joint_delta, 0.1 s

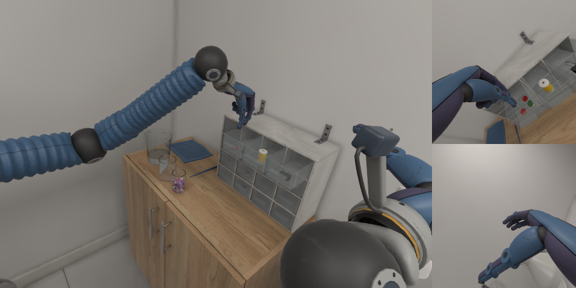R joints 50 42 -11 127 6 -69 129, 743 -354 521, 87 46 17, 46 -89 7, 116, tips 15 -27 139, 23 111 142, 6 111 142, -11 111 137. L joints 80 18 -42 87 30 -95 38, 911 82 342, 21 0 -98, -98 0 -21, 0, tips 17 -30 144, 15 -56 143, 6 -32 77, -9 -32 70. Torso joints 298. Camera 354 -378 634, 62 63 -47, 75 -66 10

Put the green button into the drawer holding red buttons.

L499520505581484481526511t498511500i500492500m500499502r500500500
